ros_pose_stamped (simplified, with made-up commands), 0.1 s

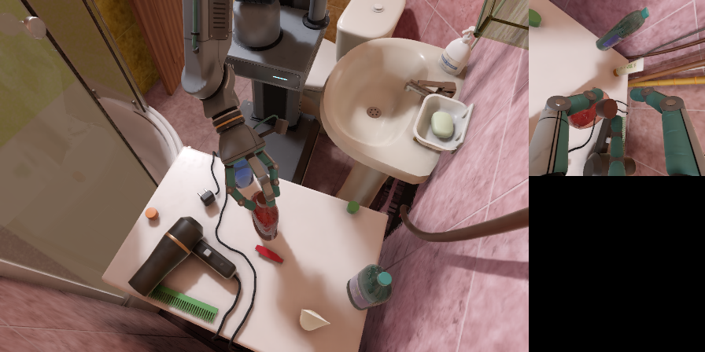R 640 234 180, 54 63 -56, 84 -34 42, 46, tips 0 -31 147, 26 15 146, -27 16 146. Camera 876 327 741, -44 -18 -88, -34 94 -2
pose: {position: {x: 0.6401, y: 0.2336, z: 0.1802}, orientation: {x: -0.678, y: -0.567, z: -0.461, w: 0.077}}
gripper: {position: 0.0458}
thumb: {thumb_x: 0.0000, thumb_y: -0.0309, thumb_z: 0.1465}
index: {index_x: 0.0263, index_y: 0.0152, index_z: 0.1465}
middle: {middle_x: -0.0272, middle_y: 0.0157, middle_z: 0.1463}

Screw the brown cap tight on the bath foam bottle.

pose: {position: {x: 0.6366, y: 0.2327, z: 0.1775}, orientation: {x: -0.555, y: -0.690, z: -0.433, w: 0.164}}
gripper: {position: 0.0461}
thumb: {thumb_x: 0.0000, thumb_y: -0.0313, thumb_z: 0.1466}
index: {index_x: 0.0267, index_y: 0.0153, index_z: 0.1466}
middle: {middle_x: -0.0275, middle_y: 0.0162, middle_z: 0.1461}
